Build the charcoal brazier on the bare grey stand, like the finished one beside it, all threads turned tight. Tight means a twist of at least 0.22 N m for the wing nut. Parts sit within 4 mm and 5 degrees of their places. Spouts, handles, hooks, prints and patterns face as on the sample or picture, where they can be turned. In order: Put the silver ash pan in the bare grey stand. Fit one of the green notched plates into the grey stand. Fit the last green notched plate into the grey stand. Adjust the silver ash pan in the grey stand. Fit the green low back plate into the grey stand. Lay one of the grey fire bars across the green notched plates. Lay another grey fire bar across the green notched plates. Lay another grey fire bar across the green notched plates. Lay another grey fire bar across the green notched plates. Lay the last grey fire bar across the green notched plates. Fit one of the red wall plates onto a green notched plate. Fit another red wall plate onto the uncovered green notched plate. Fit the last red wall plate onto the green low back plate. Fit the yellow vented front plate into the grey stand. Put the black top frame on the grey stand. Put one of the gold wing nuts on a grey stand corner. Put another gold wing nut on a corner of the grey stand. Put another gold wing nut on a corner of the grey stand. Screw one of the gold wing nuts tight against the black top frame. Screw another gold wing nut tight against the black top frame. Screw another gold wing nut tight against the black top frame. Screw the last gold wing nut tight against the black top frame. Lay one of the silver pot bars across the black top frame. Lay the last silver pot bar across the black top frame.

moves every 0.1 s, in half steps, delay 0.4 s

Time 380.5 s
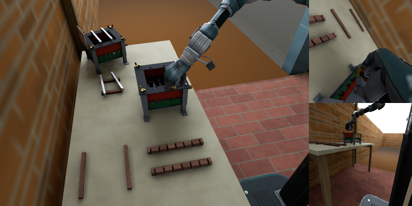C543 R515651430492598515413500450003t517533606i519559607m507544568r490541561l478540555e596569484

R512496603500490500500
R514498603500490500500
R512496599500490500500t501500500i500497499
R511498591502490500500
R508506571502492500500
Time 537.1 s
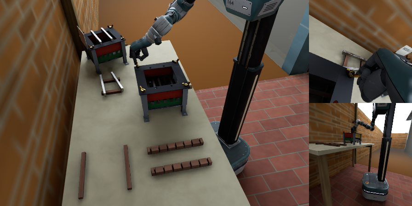C543 R472652483485599500401485499000t521544580i516553626m506544575r490540566l478539560e530619562

R493498463
R480498468
R472498478i500501500
R467498489i500501500
R468500501
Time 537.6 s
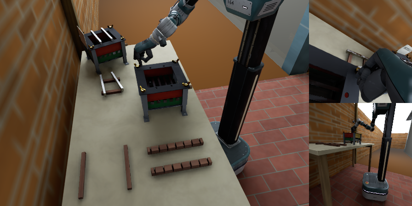C543 R477652478486599501401486499000t521544580i517547624m506544575r490540566l478539560e531623558

R477500516i499502501
R486498525i499503501
R497498518
Ri499504501
R502500500
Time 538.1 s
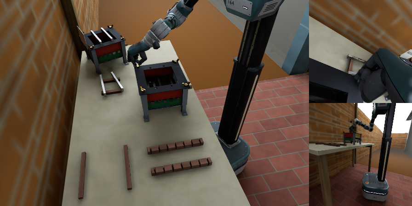C543 R469652474486599500401486499000t521543580i518544623m506544575r490540566l478539560e528624552

Ri499504501e494494505
Ri498507502
Ri499505502
R504498502i499505502
R509498515i499506502
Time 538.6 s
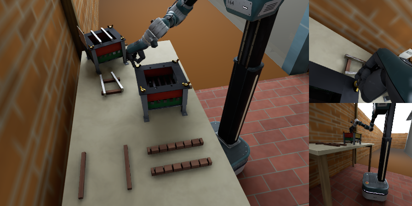C543 R468652477485599500401486499000t521544580i518545623m506544575r490540566l478539560e528622555

R516498525
R524500528
R532500523i499501500
R537500509
R537500495i500499500
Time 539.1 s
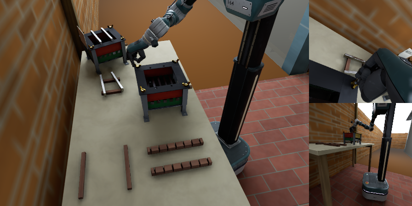C543 R468652479485599500401485499000t521544580i517550625m506544575r490540566l478539560e527621557

R528500482i500497499
R520498474i500495499
R507498466
R493498461i501494498
R481498460i500496499
